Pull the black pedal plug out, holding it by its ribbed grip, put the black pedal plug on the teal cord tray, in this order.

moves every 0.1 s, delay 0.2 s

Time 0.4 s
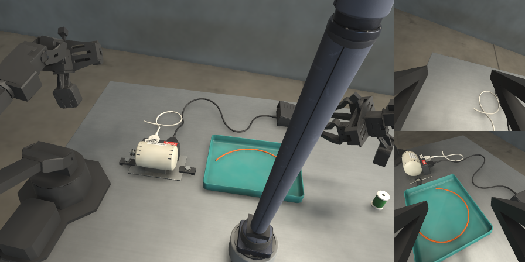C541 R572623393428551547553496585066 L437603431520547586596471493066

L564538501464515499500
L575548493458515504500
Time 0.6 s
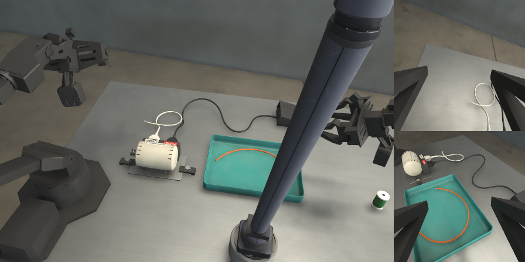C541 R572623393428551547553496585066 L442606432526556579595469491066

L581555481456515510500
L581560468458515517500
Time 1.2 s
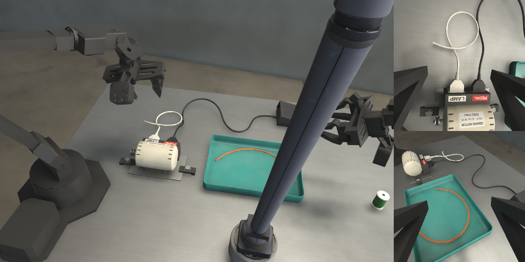C541 R572623393428551547553496585066 L475632423525595521597477491066

L525530466490506517500
L516517479495504511500
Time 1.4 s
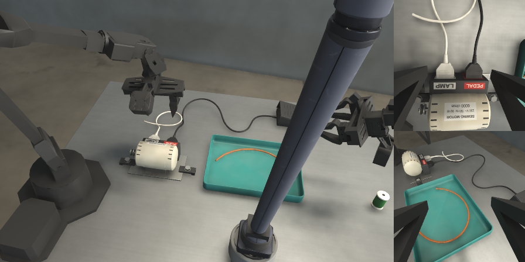C541 R572623393428551547553496585066 L483641415512599507599489489066

hold
hold
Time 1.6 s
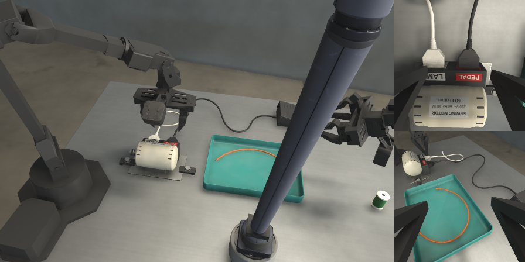C541 R572623393428551547553496585066 L486646410502600501599498486066

hold
L504498502500500499480
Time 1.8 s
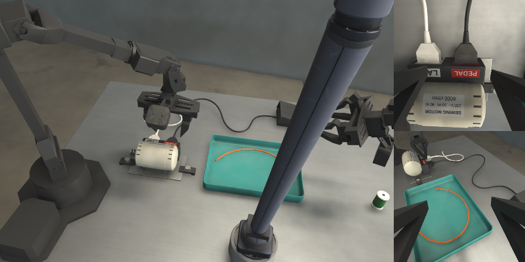C541 R572623393428551547553496585066 L487647408499600500599501485066

L505504504499498498500
L507510507498497497500
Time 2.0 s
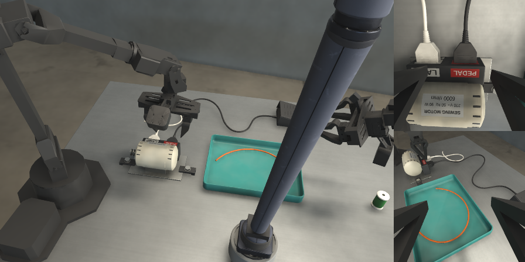C541 R572623393428551547553496585066 L487648408499600500599501485066

L508516508497495496500
L506519507497495497500
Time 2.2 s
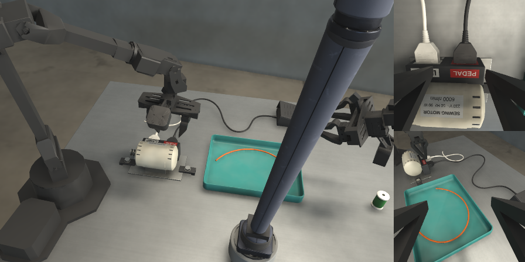C541 R572623393428551547553496585066 L488648408500600499599500486050

L503520504497496498500
L500519501
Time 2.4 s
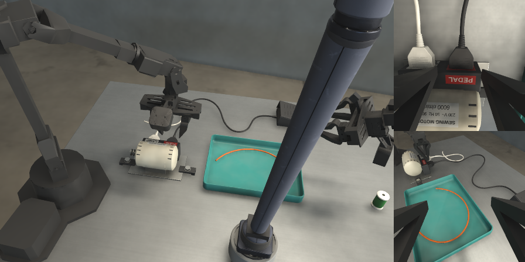C541 R572623393428551547553496585066 L489651409502600498599498488046

L499517500
L499514500
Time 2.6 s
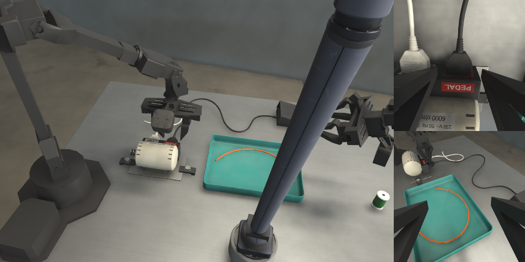C541 R572623393428551547553496585066 L490654410503600496599497490046

L499510500
L498509500500499500500
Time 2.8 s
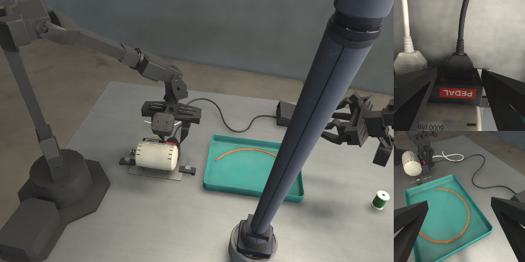C541 R572623393428551547553496585066 L490656410503600496599496490045

L498509500
hold
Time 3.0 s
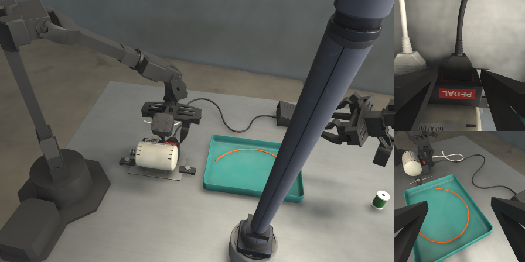C541 R572623393428551547553496585066 L490656410504600496599496490044

L498510500
L498513502
L497516503
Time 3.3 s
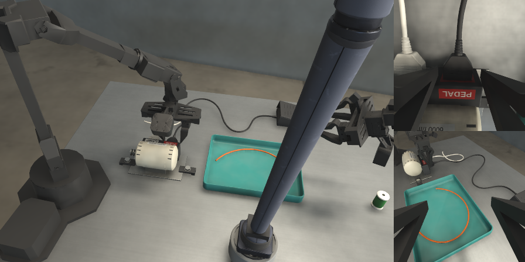C541 R572623393428551547553496585066 L490656410504600496599495490044

L497517504
L502496501501500499500
hold
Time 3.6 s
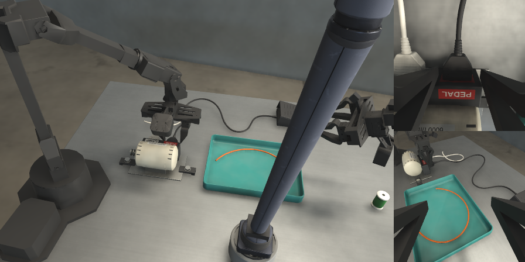C541 R572623393428551547553496585066 L490656410505600496599495489044

hold
hold
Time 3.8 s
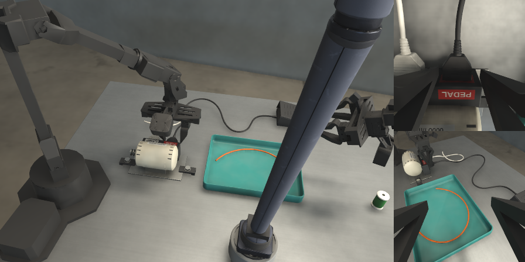C541 R572623393428551547553496585066 L490656410505600496599494488044

hold
L503496503494498500500
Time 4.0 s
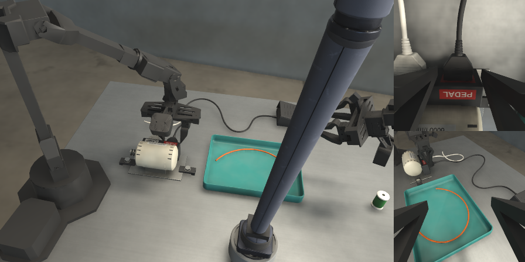C541 R572623393428551547553496585066 L490656410505600496599495489046

L502495505487497501500
L503497505480497502500
L503500504479497502500
